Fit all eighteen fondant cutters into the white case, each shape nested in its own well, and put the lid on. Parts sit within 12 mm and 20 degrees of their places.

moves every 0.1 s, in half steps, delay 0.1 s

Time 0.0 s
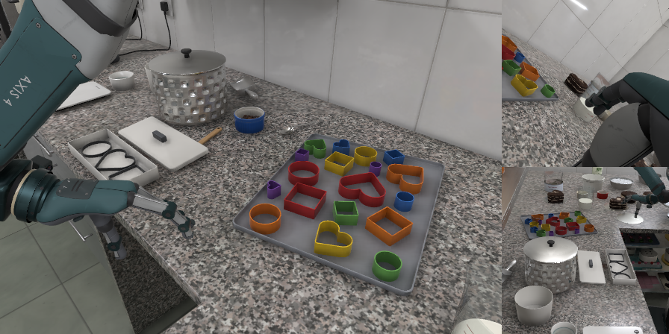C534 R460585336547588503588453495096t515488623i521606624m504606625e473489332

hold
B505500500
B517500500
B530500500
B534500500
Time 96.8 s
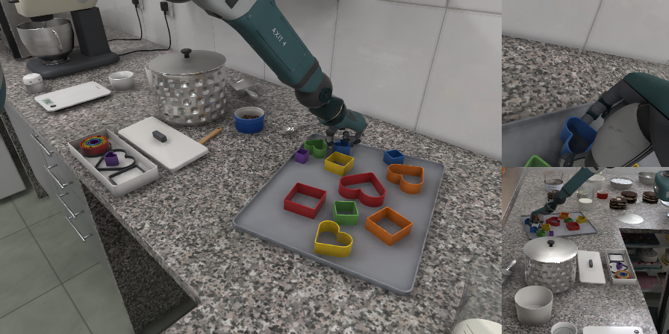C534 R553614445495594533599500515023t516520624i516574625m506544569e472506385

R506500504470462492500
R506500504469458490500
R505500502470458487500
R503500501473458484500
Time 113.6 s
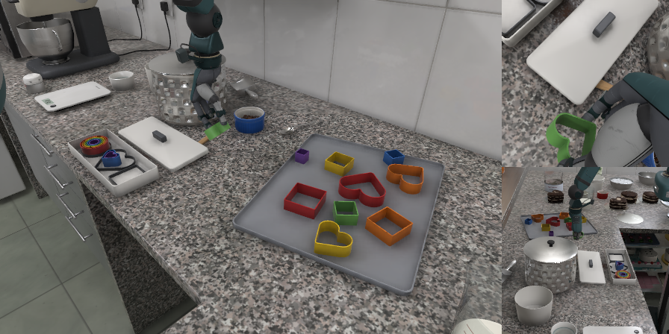C534 R472595442541579455442561554031t514514625i515578625m506544568e444465407

R414502495483430516500
R416504494483430516500
R418504493484430518500
R420504493482430519500
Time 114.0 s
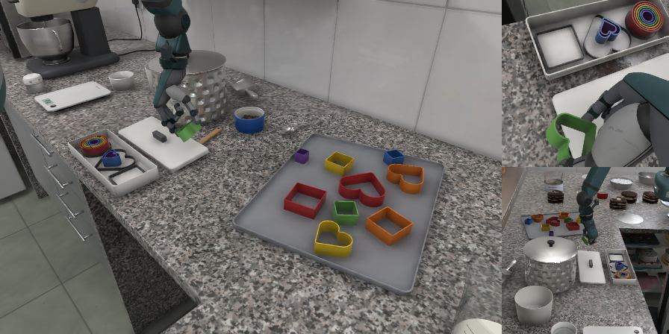C534 R454596442552580470418557510031t514514625i515578625m506544568e433464413

R422504492483432521500
R422506494483432521500
R425506495484432523500
R425506495482434524500
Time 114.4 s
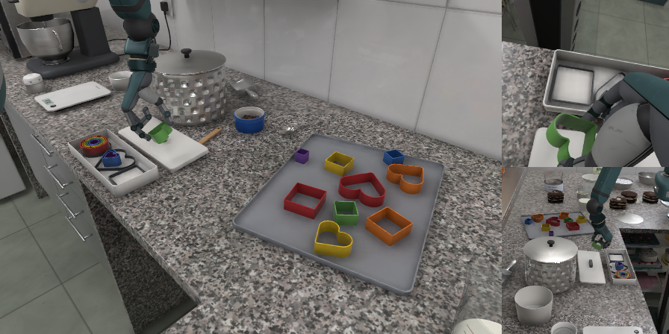C534 R436597441551585487418542461031t514514625i515578625m506544568e422466417

R425506495481434526500
R426508496481434526500
R427510498482436528500
R431514498482440528500
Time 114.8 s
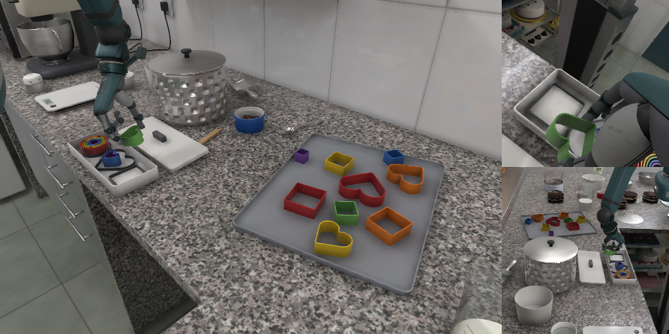C534 R419599441537593497442521421031t514514625i515578625m506544568e410469421

R440518499481446526500t501504500
R456524500484458523500
R471526500488470517500
R487518500493484510500
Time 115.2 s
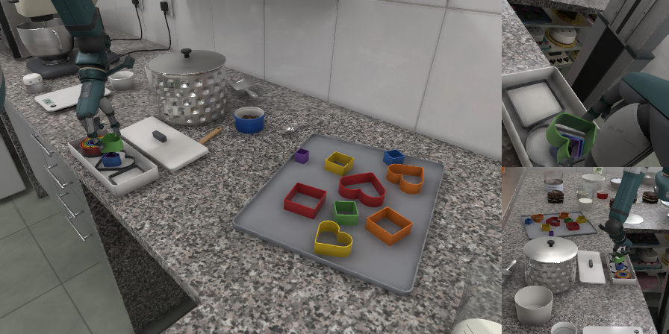C534 R406604441522598496472502404031t515514625i515578625m506544568e401477423

hold
hold
R502500499
R502500499502502499500
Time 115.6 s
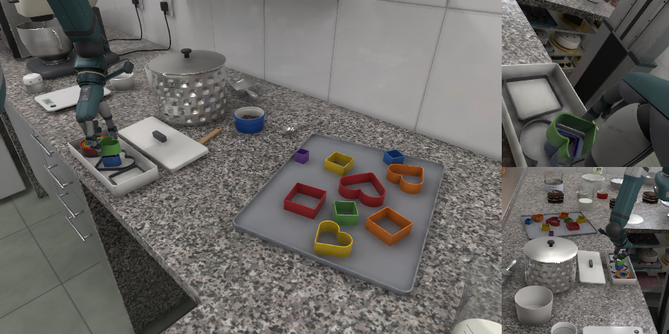C534 R405605441519598495476500403031t515514625i515578625m506544568e399480424

R500502500503504497500
R500506500504508494500
R500514500505506496500
R500522500
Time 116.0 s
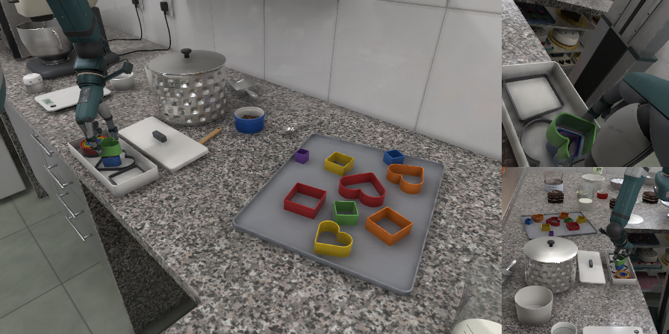C534 R405606441522598496473502404031t515514625i515578625m506544568e399480424

R502526499
R501526497
R500524500
R499522498
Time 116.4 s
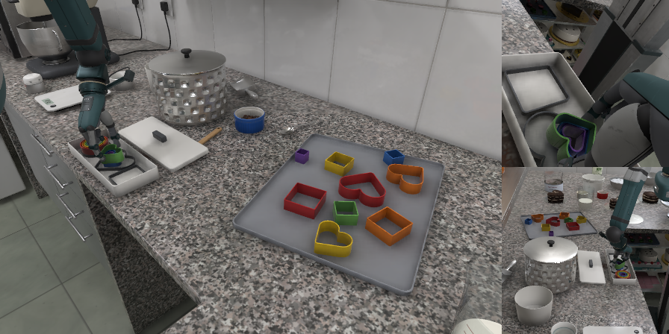C534 R405612441522598497473503404031t515514625i515578625m506544568e399484424

R499514498
hold
hold
hold
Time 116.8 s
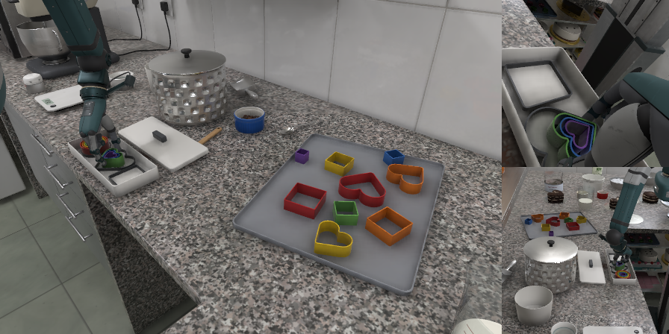C534 R405614440522598497473503404031t515514625i515578625m506544568e399487425

Rt500502500i500498500
Rt500499500i500499500
Rt500498500i500502500
Rt500496500i500505500
hold
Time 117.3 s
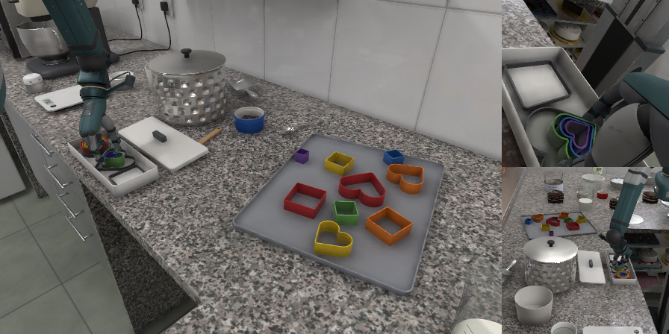C534 R405614440522598497473503404034t515512625i515579625m506544568e399487425

Rm500500501
Rm500500503
Rm500500504
R500486500t500499499i500502500m500500504
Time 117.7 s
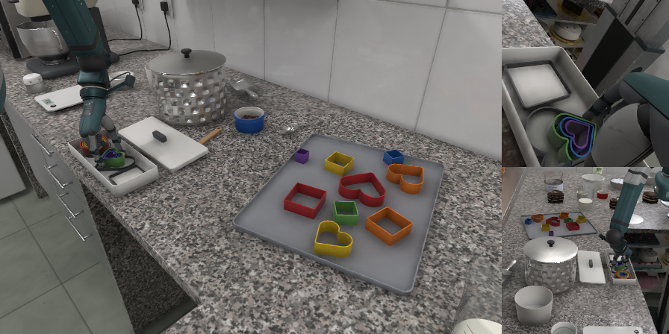C534 R405614440522598497473503404038t515510625i515583625m506543570e399487425

R500458500
R515444500504512494500m500500502
R539448498513532485500
R560462497521548477500t500512500i500488500
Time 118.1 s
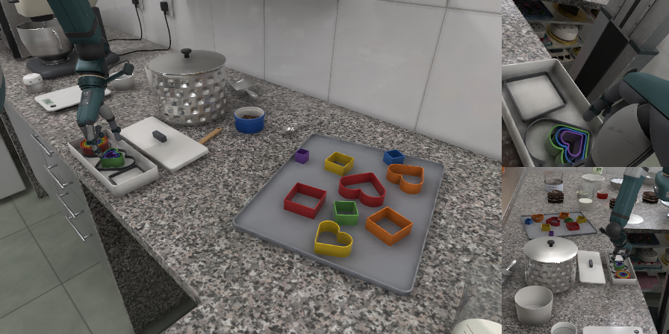C534 R407606441525597498467507406040t515509624i515584625m506543574e400480424

R573476496523558474500t500504500i500496500m500500499
R578484498523564474500t500504500i500497500m500501500
R579488499522566475500t500503500i500495500m500500501
R579490499522566477500t500503500i500495500m500500501
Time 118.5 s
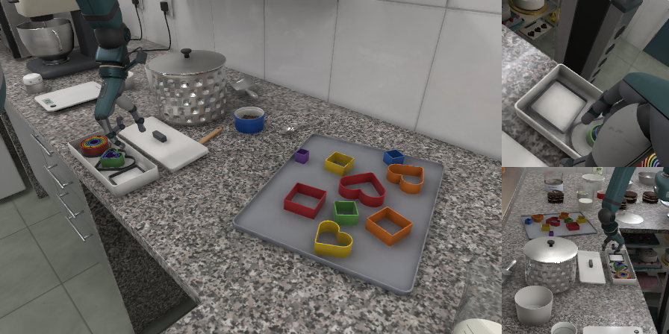C534 R424600440542591500434530431031t515515624i515579625m506544574e411469421

R579492499521566479500t500504500i500495500
R578494502521566479500t501500500i500499500
R580494501522566481500t501503500i501495499m500500498
R580494503522566481500t500502500i500499500m500500499
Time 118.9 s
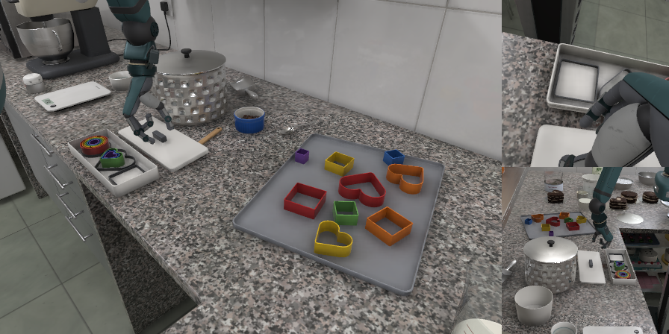C534 R442599440553584489417550475025t515518624i515573626m506544575e423464416

R581496500521568484500t500503500i500496500m500500499
R581498500521568484500t500499500i500501500m500500501
R582498502522568486500t500501500i500501500
R585498503523568487500
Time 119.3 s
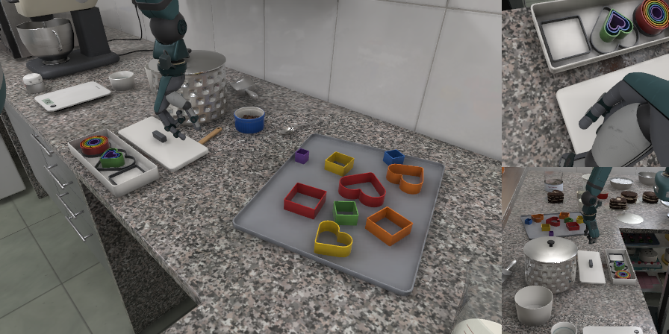C534 R459598439554580475424560525022t515520624i515571625m506543574e434462411

R589498501525568487500t500501500
R590500499525566488500
R590502499526566490500
R590504499526566490500
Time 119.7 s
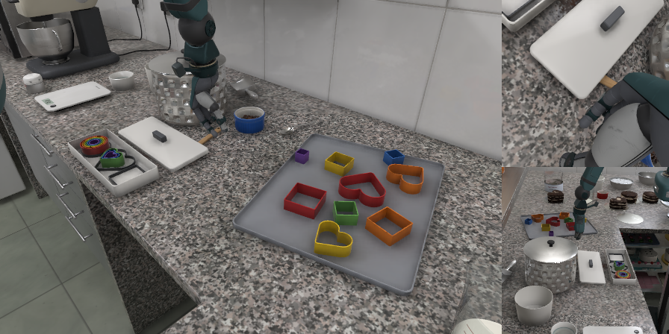C534 R478598439545581463453557567022t515521624i515572625m506543574e444462405

R591504498529566491500
R593506497532566492500
R595506496532566492500
R596508494532564494500
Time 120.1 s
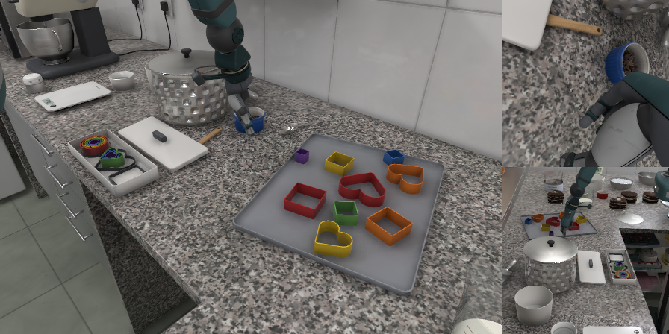C534 R496599439531587462496541591022t515521624i515572625m506543574e453464400

R598510493535564495500
R595514492537562494500
R591520492537558494500
R575526492535548495500
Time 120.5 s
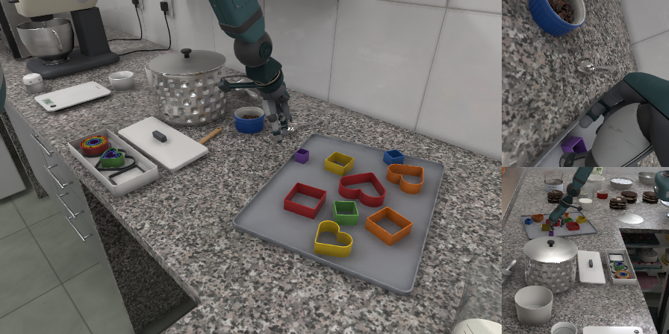C534 R516602438518595474540517590022t515521624i515572625m506543574e462470394

R555532495529538496500
R531528497521524497500
R514516498510510498500
hold
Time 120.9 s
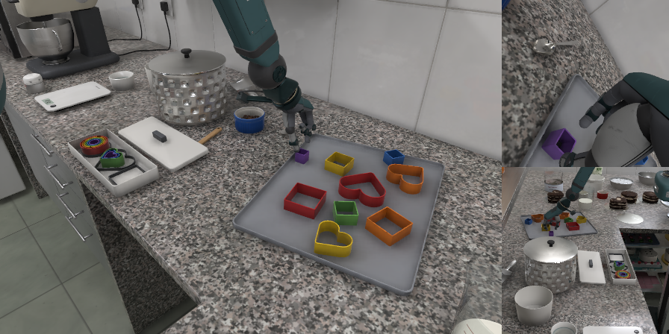C534 R526607437515598487561501579022t515521624i515572625m506543574e467479391

hold
hold
R500516500
R500530500
R500532500t500504499i500496499m500500499
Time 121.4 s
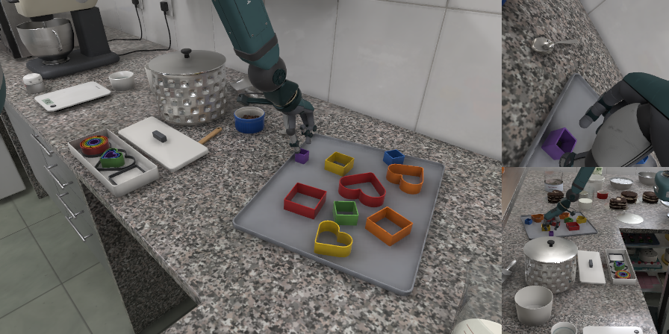C534 R527609437516598488561500579022t515521624i515572625m506543574e467481391

R500526500t500503500i500497500m499500500
Rt500503500i500497500m500500499
Rt500502500i500498500m500500497
R500500500t500501500m500500501
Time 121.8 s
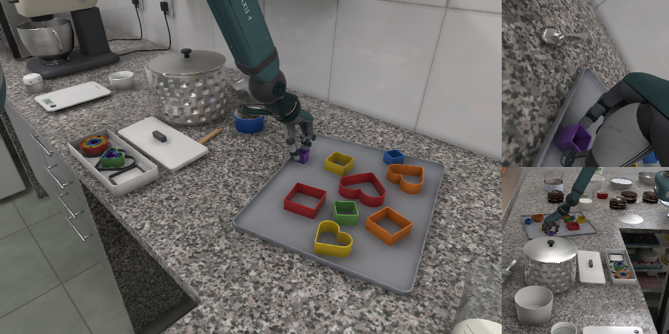C534 R526614437516598488561500579018t515524624i515570625m506543574e468486391

Rt500503500i500497500m500500499
Ri500497500m500500502
Rt500503500i500496500
Rt500503500i500496500
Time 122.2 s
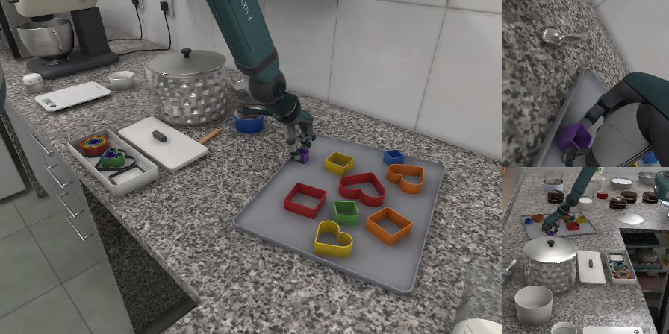C534 R526614437516598488561500579013t516527624i516566625m506543573e468486391

Rt500503500i500496500
Rt500501500i500498500
Rt500502499i500497499m500500498
Rt500505499i500495499m500500497
Ri500496499m500500497
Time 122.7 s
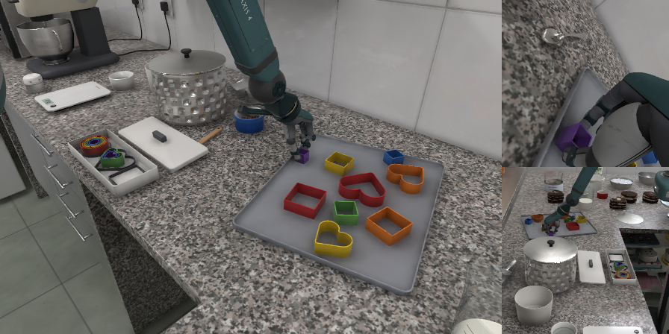C534 R526614437516598488561500579012t516527624i515564625m506543573e468486391

Rm500500497
Rm500500497
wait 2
R504502494509518509500
R508504490517536519500
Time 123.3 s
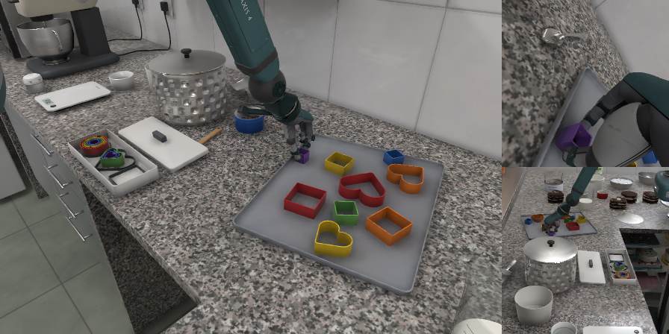C534 R526614437516598488561500579011t516528624i515564625m506543569e468486391

R511504486523544521500
R510502484524544520500
R509502485525546517500
R509502485525544517500
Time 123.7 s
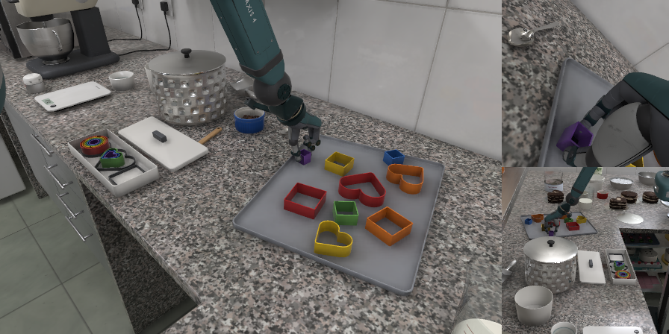C534 R528615436500600500581499558011t515528624i515564625m506543568e470486389

R508502483526544514500
R507502481529544511500
R505504482532542507500
R506504484532540507500
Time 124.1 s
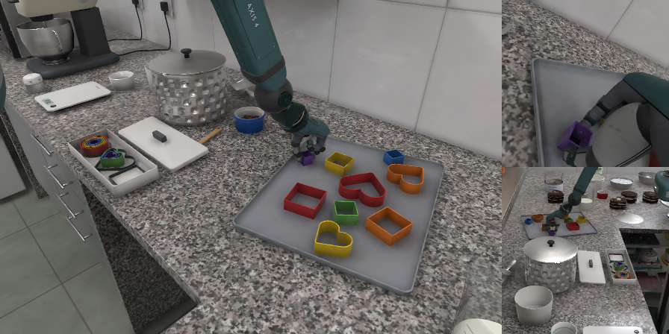C534 R529614433493597522596500529011t516528624i515564625m506543568e471487387

R505506482533538505500
R504504485531532501500
R503502492509510500500
R502496499484486499500
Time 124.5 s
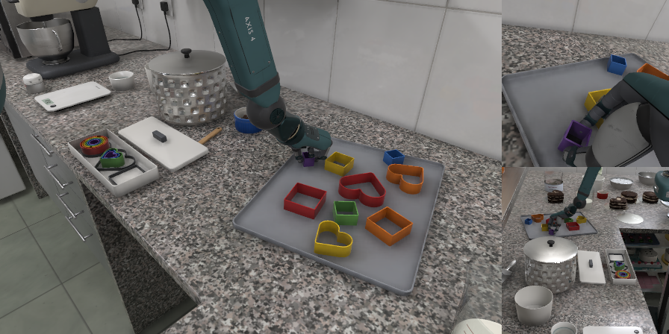C534 R530615431499589545600500502011t516528624i515564625m506543568e472488385

R501470502482482499500
R498446501
R482442499498496501500
R462454498500496500500
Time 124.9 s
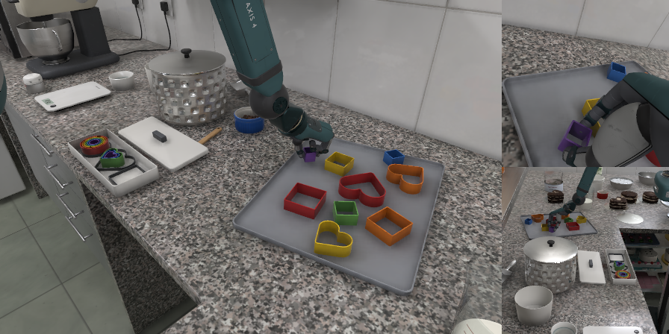C534 R530609431496593538600500510011t516528624i515564625m506543568e472482385

R436470494500494500500
R413482493500492500500
R398490494500490500500
R391496492500488500500
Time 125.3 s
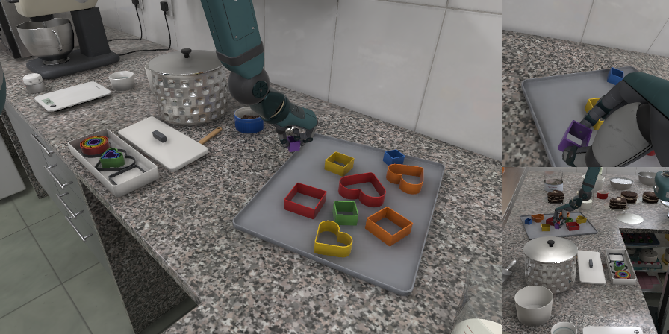C534 R518602429495593537599500514011t516528624i515564625m506543568e468471386

R389500493498488501500
R387502494499486503500t499504499i501496499
R386502495501486502500
R387500494500484500500
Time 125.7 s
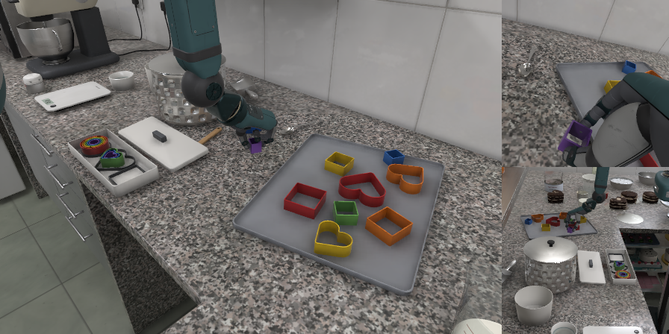C534 R495601427492593536597500523011t515528624i515564625m506543568e463467391

R387500494500482500500
R387502494501482502500
R386502495501480502500
R387500494501478502500
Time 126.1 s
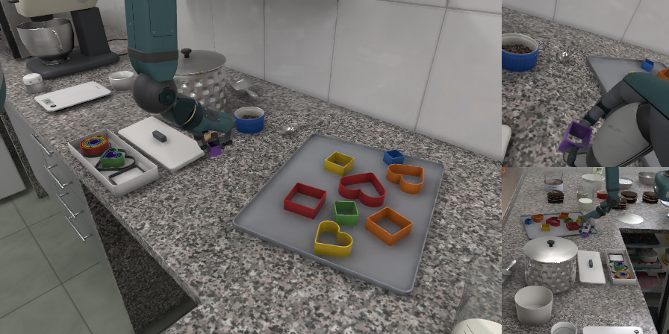C534 R471601425488593535594499534011t515528624i516564625m506543568e456466398

R387500494501476502500
R387502494501476502500
R387502494501474502500
R390504495500472500500
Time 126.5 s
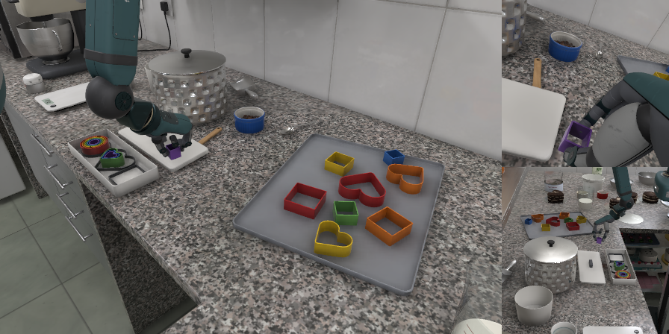C534 R448602423482593533587500549011t515528624i516564625m506543568e446469407

R404508496500474500500
R420514497501478502500
R442520498501484502500
R460524499501488502500t501504499i500496499
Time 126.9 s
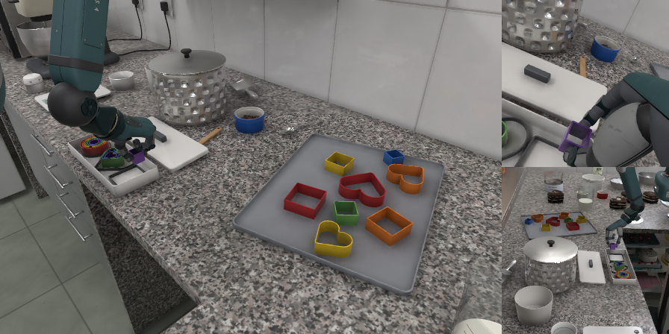C534 R428603422476593529577499564011t515528624i516564625m506543568e434474415

R480516500
R494506501
hold
hold
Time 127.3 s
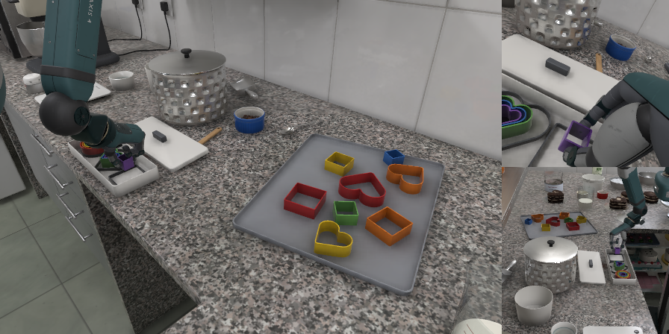C534 R423607422475593528573500568011t515528624i515564625m506543568e430478418

R500514500498504505500
R501528497495508509500
R503532497493510510500
R505528498495510509500
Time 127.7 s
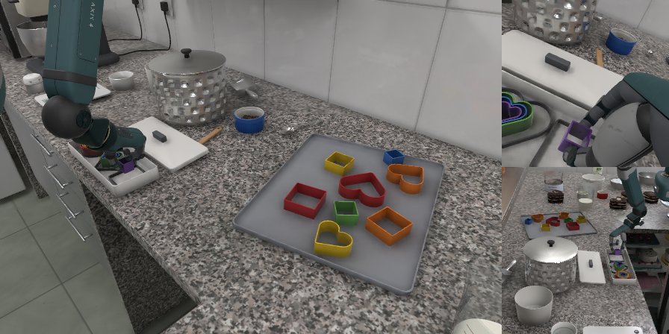C534 R423610421472592527575503566011t515528624i515564625m506543568e430480418

R504524498
R502518499
R499510498498500501500
hold
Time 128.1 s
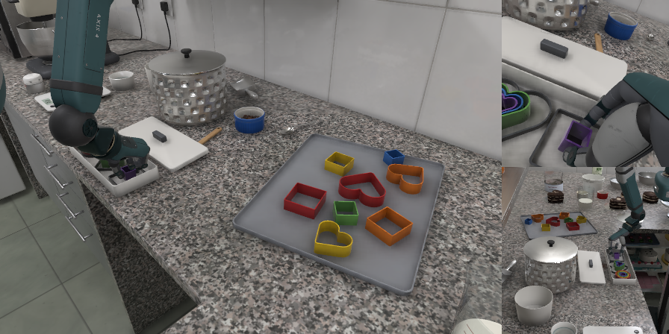C534 R423615421470592527578508562011t515528624i515564625m506543568e431484419

hold
Rt501503500i500497500
Rt500501500i500499500
Rt500499500i500501500
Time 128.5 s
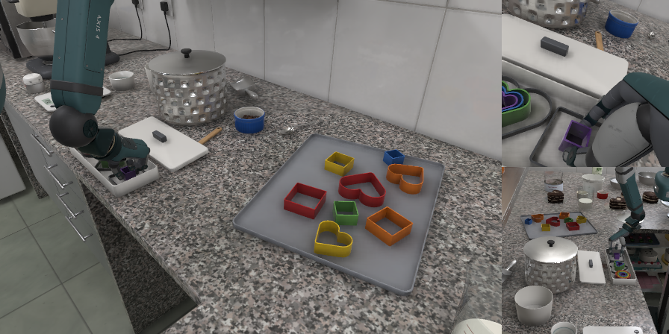C534 R423615421470592526578508562011t515528624i515564625m506543568e431484419

Rt500497500i500503500
Rt500495500i500505500
hold
Rt500498500i500504500m500500502
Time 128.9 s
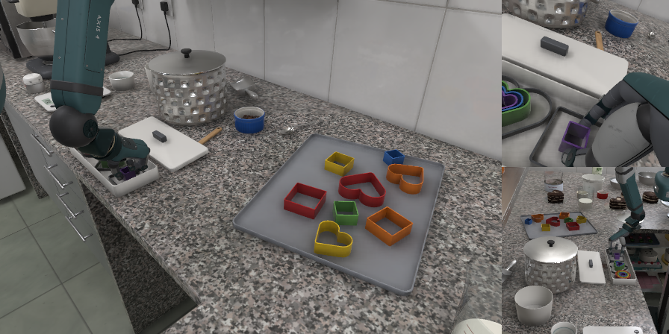C534 R423615421470592526578508562015t515525624i515567626m506543568e431484419

Rm500499503
Rm500500504
hold
Rm500500502
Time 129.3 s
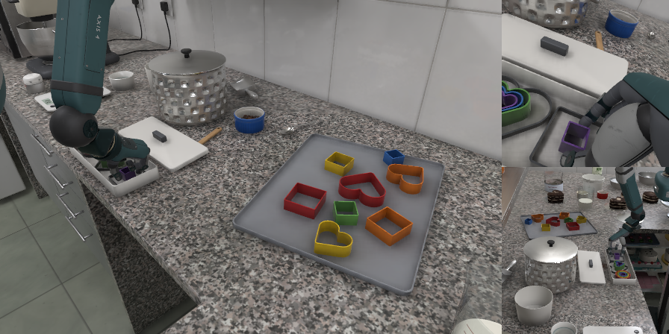C534 R423615421470592526578508562019t515523624i515571626m506543571e431484419

Rm500501502
hold
R500498500
R500486500
R500470500
R500462500
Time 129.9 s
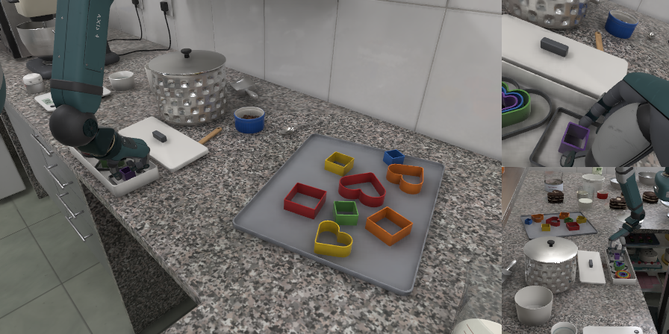C534 R423614421470592526578508562020t515523624i515571626m506544574e431483419

R504462500
R529466502501508497500
R556470503501514497500t500494500i500506500
R581480505501520497500
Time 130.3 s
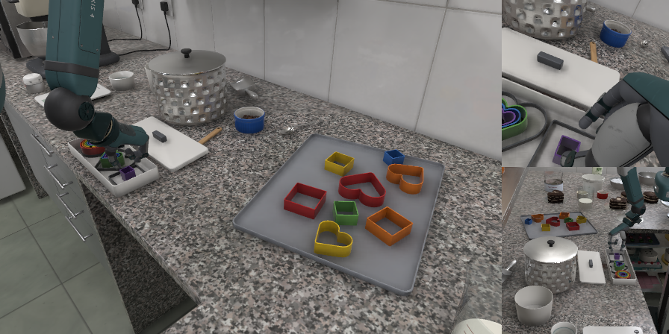C534 R425606421471592527579508561020t515523624i515571626m506544574e432475416

R598490504500522496500
R607496504500524496500
R609498503498522496500
R610494505498520496500
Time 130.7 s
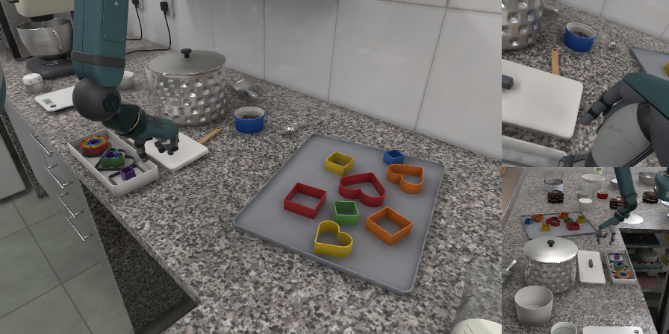C534 R444603423477592531588505548028t515517624i515577626m506544574e445469408

R610490505500518496500
R612484504500518496500
R612480504499516494500
R611478502498514495500
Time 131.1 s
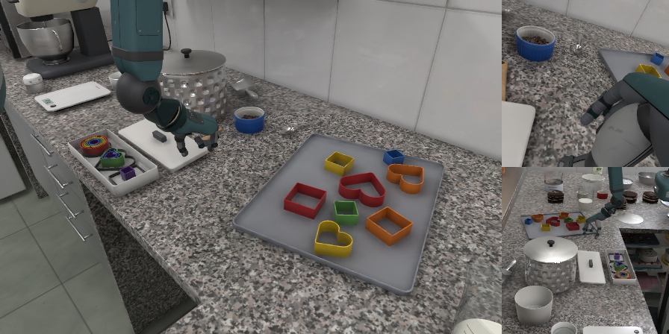C534 R467602424484593534594503535028t515517624i515577626m506544574e455465399

R611478502498512496500
R610478505498512496500
R610478505498510496500
R609478503498510495500
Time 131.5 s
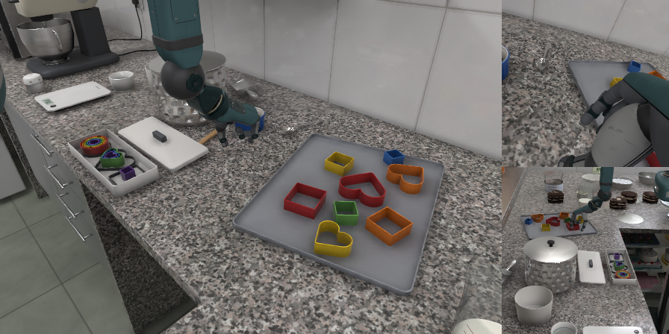C534 R491597426490594534597501526028t515517624i515577626m506544574e461461390

R611478502498508495500
R609480503498508495500
R610480505498508496500
R610478505498506496500
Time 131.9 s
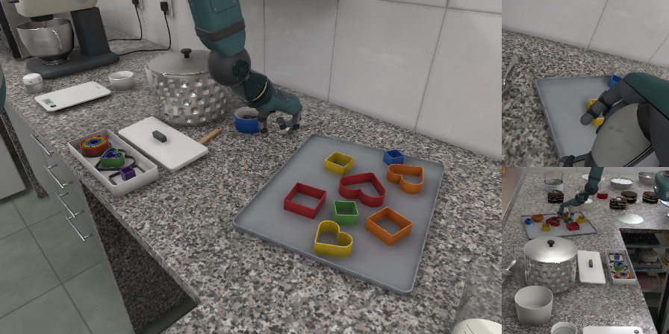C534 R514593427495594533598499520028t515517624i515577626m506544574e465461385

R609478503498506495500
R609478503498506495500
R610478505
R609480503498504495500
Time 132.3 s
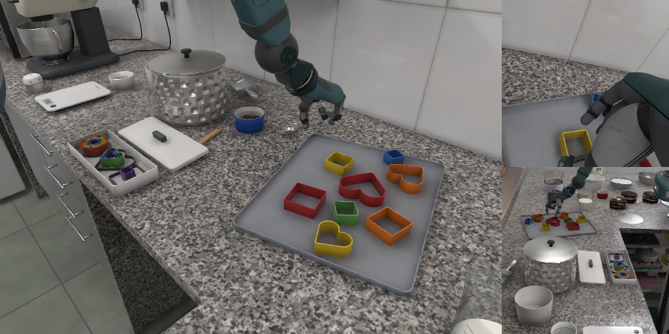C534 R537588429498595531599497516028t515517624i515577626m506544574e470466381

R610478505499504494500
R610478505499504494500
R608478506498502495500
R601480505498502496500
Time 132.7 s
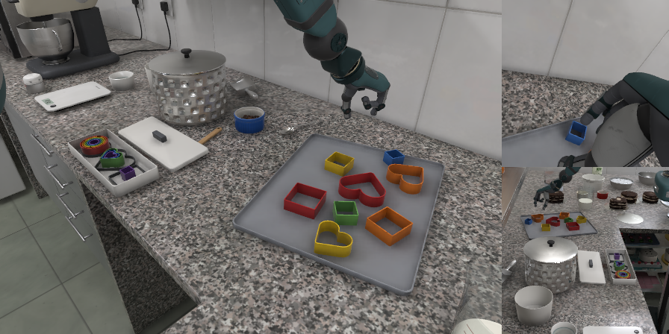C534 R560584430502595530599494513028t515517624i515577626m506544574e474476378

R589480503498502496500
R569480502
R549480502500500496500
R527488501
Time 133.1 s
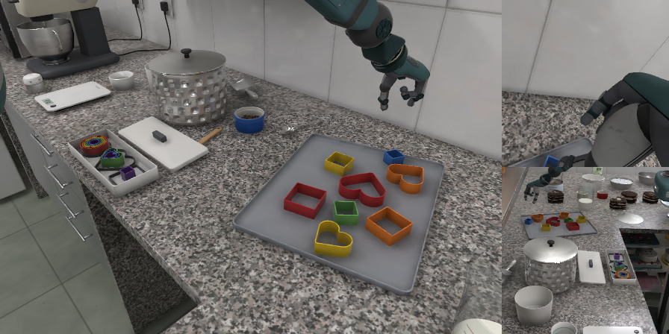C534 R578580431504596528599493512029t515517624i515577626m506544574e478492376

hold
hold
R500500500500500500500
hold
